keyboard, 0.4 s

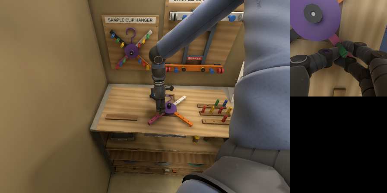R 94 644 592, 9 98 -15, 1 -15 -99, 0, tips 0 -8 174, 15 15 179, -15 0 173. Base. Head -32 41. Camera 1544, 0 67 74, 100 0 0

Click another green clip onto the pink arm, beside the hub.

> f3 s1 thumb 0 -13 9 index 0 15 9 middle 0 6 4
